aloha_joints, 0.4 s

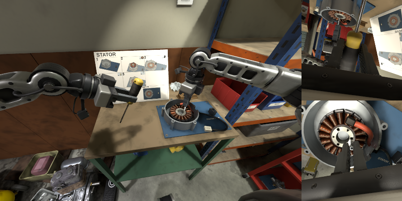R joints 82 59 -77 106 -92 97 -166, 429 -274 98, 0 0 -100, 54 -84 0, 8. L joints 90 44 -86 118 -86 37 -3, 421 -24 194, 21 -81 -55, 97 25 0, 30. Torso joints 377. Base. Head -14 40. Camera 122 -21 419, 74 -19 -65, -25 -97 0
[1.564, 0.769, -1.497, 2.056, -1.500, 0.644, -0.056, 0.27, 1.439, 1.036, -1.350, 1.857, -1.604, 1.689, -2.901, 0.07, 0.377, 0.000, 0.000, 0.000, -0.250, 0.701]

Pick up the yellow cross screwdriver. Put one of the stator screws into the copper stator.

[1.564, 0.768, -1.497, 2.054, -1.499, 0.645, -0.056, 0.18, 1.431, 1.036, -1.353, 1.855, -1.611, 1.680, -2.904, 0.00, 0.377, 0.000, 0.000, 0.000, -0.249, 0.701]
